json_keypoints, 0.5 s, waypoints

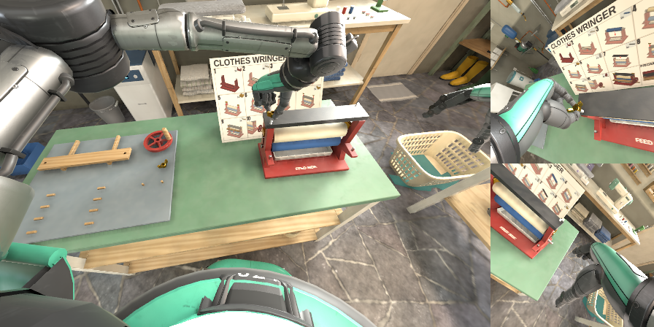R 465 -437 252, 0 1 -100, 93 36 0, 96, tips 15 -12 123, 21 106 124, 4 106 125, -13 107 122, -28 104 102. L 505 -21 237, 0 0 -100, -74 -68 0, 3, tips 15 -34 124, 16 -60 125, 7 -45 63, -10 -43 56, -22 -42 51. Base. Head 6 50. Camera 113 7 546, 57 7 -82, 11 -99 -1
{"right": {"points": [465.0, -439.1, 371.9, 410.5, -458.2, 251.8, 518.8, -416.7, 252.1], "thumb": [15.0, -12.1, 123.1], "index": [21.1, 105.7, 124.2], "middle": [4.0, 106.3, 125.3], "ring": [-12.5, 106.7, 121.6], "little": [-28.1, 104.4, 102.2]}, "left": {"points": [504.6, -21.7, 356.9, 496.2, -29.0, 236.8, 513.3, -13.3, 236.9], "thumb": [15.2, -34.3, 124.1], "index": [15.6, -60.0, 125.2], "middle": [6.8, -44.8, 62.9], "ring": [-10.2, -42.8, 55.9], "little": [-22.2, -41.5, 51.1]}, "base": [0.0, 0.0, 0.000], "head": [0.106, 0.871]}

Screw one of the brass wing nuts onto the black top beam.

{"right": {"points": [464.9, -438.2, 372.3, 410.4, -457.4, 252.2, 518.6, -415.8, 252.4], "thumb": [14.9, -12.0, 123.1], "ring": [-12.6, 106.7, 121.6]}, "left": {"points": [505.6, -21.2, 352.1, 498.6, -28.6, 232.1, 513.3, -15.0, 232.1], "thumb": [16.2, -40.3, 122.1], "index": [16.6, -55.0, 123.2], "middle": [6.8, -44.8, 64.5], "ring": [-10.2, -42.8, 56.0], "little": [-21.2, -41.5, 52.1]}, "base": [0.0, 0.2, 0.000]}
